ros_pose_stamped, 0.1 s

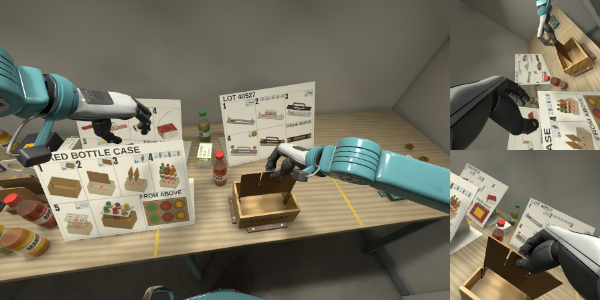R 417 -135 218, -1 33 -95, 98 17 5, 0, tips 15 40 125, 24 54 125, 7 53 125. L 415 211 371, 30 16 -94, -60 80 -6, 40, tips 15 -19 124, 24 -75 125, 6 -74 125. Base. Head 0 48. Camera 111 0 649, 67 0 -74, 0 -100 0
right_pose: {position: {x: 0.4169, y: -0.1351, z: 0.2177}, orientation: {x: -0.631, y: -0.758, z: -0.124, w: 0.109}}
right_gripper: {position: 0.0000}
right_thumb: {thumb_x: 0.0153, thumb_y: 0.0401, thumb_z: 0.1246}
right_index: {index_x: 0.0239, index_y: 0.0541, index_z: 0.1253}
right_middle: {middle_x: 0.0072, middle_y: 0.0530, middle_z: 0.1254}
left_pose: {position: {x: 0.4145, y: 0.2109, z: 0.3714}, orientation: {x: -0.319, y: 0.932, z: 0.026, w: 0.169}}
left_gripper: {position: 0.0404}
left_thumb: {thumb_x: 0.0152, thumb_y: -0.0192, thumb_z: 0.1241}
left_index: {index_x: 0.0237, index_y: -0.0746, index_z: 0.1252}
left_middle: {middle_x: 0.0059, middle_y: -0.0745, middle_z: 0.1253}
base: {forward: 0.0000, left: 0.0000, turn_left: 0.000}
head: {pan: -0.001, tilt: 0.832}

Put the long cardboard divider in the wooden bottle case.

right_pose: {position: {x: 0.4169, y: -0.1353, z: 0.2156}, orientation: {x: -0.631, y: -0.758, z: -0.124, w: 0.108}}
right_thumb: {thumb_x: 0.0153, thumb_y: 0.0512, thumb_z: 0.1207}
right_index: {index_x: 0.0231, index_y: 0.0503, index_z: 0.1239}
right_middle: {middle_x: 0.0060, middle_y: 0.0469, middle_z: 0.1225}
left_gripper: {position: 0.0401}
left_thumb: {thumb_x: 0.0153, thumb_y: -0.0194, thumb_z: 0.1245}
left_index: {index_x: 0.0236, index_y: -0.0747, index_z: 0.1252}
base: {forward: 0.0000, left: 0.0002, turn_left: 0.000}
head: {pan: -0.002, tilt: 0.832}
